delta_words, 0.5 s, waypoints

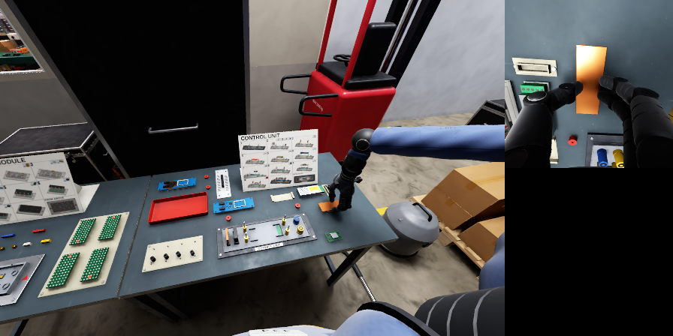R 399 746 546, 0 100 0, 19 0 -98, 26, tips 0 -22 177, 15 27 178, -15 27 178. Base. Head -12 43. Camera 783, 0 68 73, 100 1 0

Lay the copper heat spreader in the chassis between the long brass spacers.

R up 11 tipaway 0 close 15t500517493i500489497m500485495 B500500500 E499500
